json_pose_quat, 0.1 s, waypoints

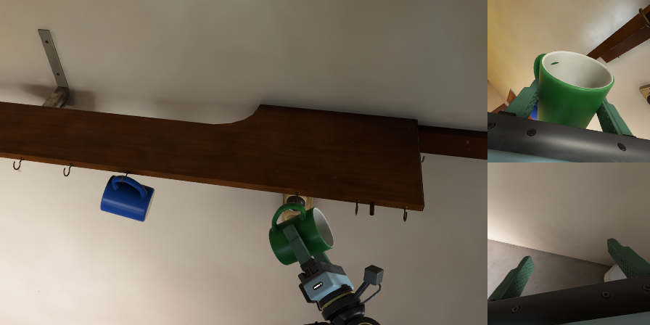R 444 -249 1263, 69 30 -66, 41 -91 1, 110. L 419 310 1709, 78 58 24, 52 -37 -77, 76. Camera -138 274 2421, 71 17 -69, 21 -98 -4
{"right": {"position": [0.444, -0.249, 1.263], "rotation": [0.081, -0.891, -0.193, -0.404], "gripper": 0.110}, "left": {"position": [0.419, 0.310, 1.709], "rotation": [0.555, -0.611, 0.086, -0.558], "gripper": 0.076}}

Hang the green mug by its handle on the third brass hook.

{"left": {"position": [0.423, 0.315, 1.693], "rotation": [0.574, -0.597, 0.113, -0.548], "gripper": 0.066}}
